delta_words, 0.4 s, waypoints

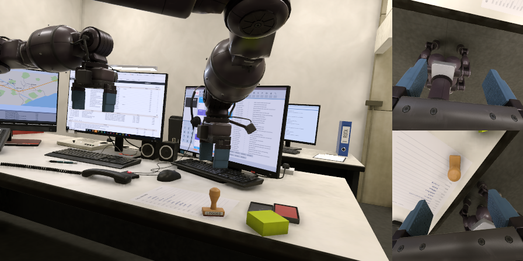R 57 134 766, 0 100 -1, 33 0 -94, 94. L -283 16 776, 0 100 0, 92 0 -39, 94. Camera 294, 1 8 100, 100 -8 0

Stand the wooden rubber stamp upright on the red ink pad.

R up 1 tipaway 0 L up 1 tipaway 0
